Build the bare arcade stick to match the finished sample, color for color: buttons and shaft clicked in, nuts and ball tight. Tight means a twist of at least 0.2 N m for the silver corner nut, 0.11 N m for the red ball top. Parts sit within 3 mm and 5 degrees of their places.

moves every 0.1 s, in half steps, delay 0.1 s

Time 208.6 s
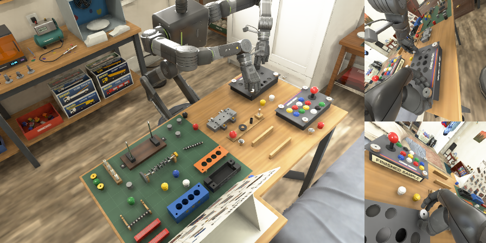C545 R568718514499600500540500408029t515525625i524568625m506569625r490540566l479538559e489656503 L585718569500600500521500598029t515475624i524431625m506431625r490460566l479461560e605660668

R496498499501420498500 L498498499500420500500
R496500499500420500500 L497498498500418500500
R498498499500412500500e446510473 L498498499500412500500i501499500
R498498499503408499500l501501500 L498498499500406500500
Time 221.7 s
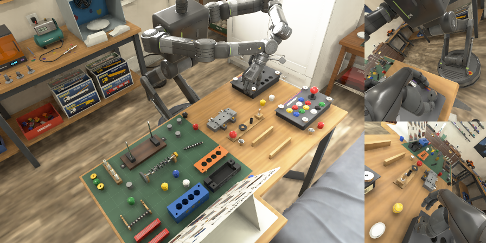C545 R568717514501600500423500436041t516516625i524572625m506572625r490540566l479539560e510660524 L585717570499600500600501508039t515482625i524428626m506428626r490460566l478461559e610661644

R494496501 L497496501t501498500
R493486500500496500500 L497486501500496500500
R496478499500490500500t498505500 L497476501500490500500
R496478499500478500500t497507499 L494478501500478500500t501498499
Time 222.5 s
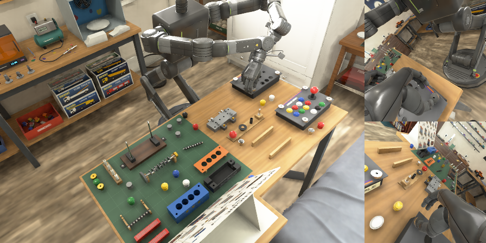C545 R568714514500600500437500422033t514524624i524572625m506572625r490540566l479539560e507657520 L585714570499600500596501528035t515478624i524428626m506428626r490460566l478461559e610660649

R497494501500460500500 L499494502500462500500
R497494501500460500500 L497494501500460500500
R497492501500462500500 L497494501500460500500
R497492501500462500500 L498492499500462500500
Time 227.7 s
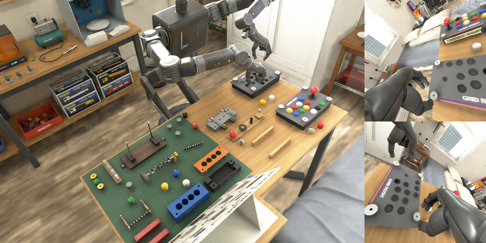C545 R570707518500600500595500532033t515523624i523571625m506571625r490540566l478539560e472662493 L589707573499600500404499528034t515478624i524429626m506429626r490460566l478461559e608647645

R497534498 L496534499499500497500
R498534499 L496532499e504510491
R497528501 L497526501e501508491
R497520501 L497520501e502508494
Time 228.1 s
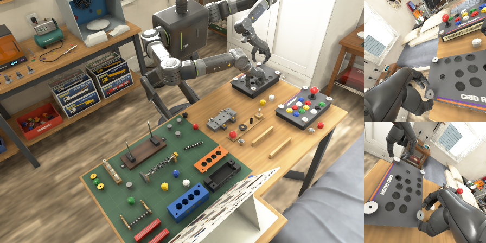C545 R570714518500600500595500531033t515523624i523571625m506571625r490540566l478539560e472665493 L588713573500600500404500528034t515478624i524429626m506429626r490460566l478461559e609650643

R496514502 L497516501e504508498
R497508501 L497508501e501502498
hold
L497498501500500500500
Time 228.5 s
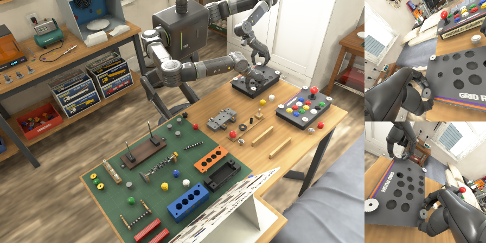C545 R570717518500600500595500531033t515523624i523571625m506571625r490540566l478539560e472667493 L588717573500600500404500528034t515478624i524429626m506429626r490460566l478461559e609651642

hold
hold
hold
hold
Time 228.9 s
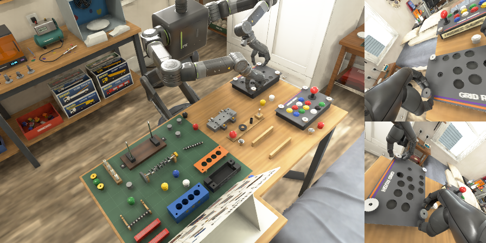C545 R570717518500600500595500531033t515523624i523571625m506571625r490540566l478539560e471667493 L588717573500600500404500528034t515478624i524429626m506429626r490460566l478461559e609651642

hold
R497496501
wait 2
Rt500501500m500499500 Li500502500m500501500
Rt500505500i500496500m500495500 Lt500496501i500506500m500505500
Rm500495500 Li500506500
Rt500505500i500496500m500495500 Lt500495500i500506500m500505500
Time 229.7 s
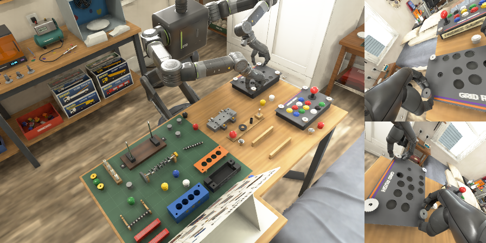C545 R570717518500600500595500531030t515525624i524570625m506569625r490540566l478539560e471666493 L588717573500600500404500528031t515477624i524432626m506430626r490460566l478461559e609651642

Rt500504500i500496500m500495500 Lt500494500i500506500m500505500
Rt500504500i500496500m500495500 Lt500494500i500506500m500505500
Rt500499500i500496500m500499500 Lt500499500i500502500m500506500
Rt500501500i500501500m500498499 Lt500500499i500501499m501503500
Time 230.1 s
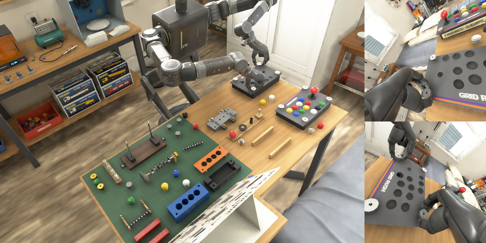C545 R570717518500600500595500531020t515529625i524565625m506564626r490540566l478539560e471666493 L588717573500600500404500528020t515472625i524438626m506437626r490460566l478461559e609651642

Rt501515495i499494498m499492496r500500498l501500499 Lt501483495i498510497m500506497r500500498l501499499
R497498501t503529489i498488496m499485494r500500497l501500497 Lt503470489i497516495m500511494r500500497l501499497
Rt504536484i498483494m499482492r500500497 Lm499511494r500500497
R499496502500516500500t503531487i498486495m500484493r500500497l501500497 L497498501500516500500r500500497l501500497
R499496502500542500500t501524491i498490497m500488495r500500497 L497498501500542500500i498515494r500500497
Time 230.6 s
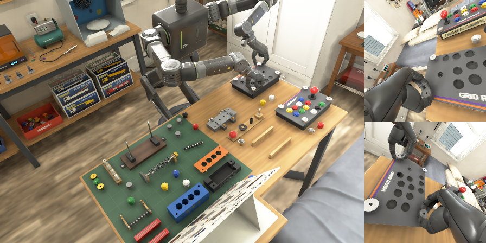C545 R570717518500600500595500531016t516532624i524563625m506562625r490540564l479539557e471667493 L588717573500600500404500528016t515470624i524439626m506439625r490460564l479460557e609651642

R499496502500560500500r500500497l500500498 L499496502500560500500m500511495r500500497l500500498
R497496501500566500500r500500497l500500498 L499496502500566500500t502473490r500500497l500500498
R498498499500566500500t503526490i498489496m499486494l500500498 L497496501500568500500t500470488i496517493m500512494l500500498
R498498499500568500500t503524490i498490496m499487494r500501497l500501498 L498496499498568499500t499467486i496519492m500514493r500499497l500499498
